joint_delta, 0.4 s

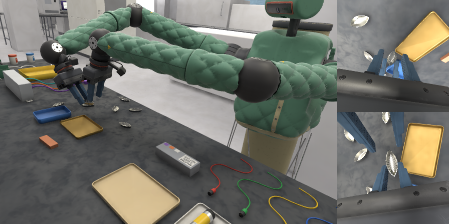R joints -37 116 22 90 146 -80 76, 704 -564 931, -17 55 -82, 96 28 -1, 23. L joints 97 -19 -86 64 92 -80 8, 687 -515 958, 6 -24 -97, 97 26 0, 40. Torso joints 515. Camera 1161 181 1274, -74 -53 -42, -61 79 6

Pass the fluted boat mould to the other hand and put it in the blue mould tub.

R399570541354497434347494 L524553516578518481529500
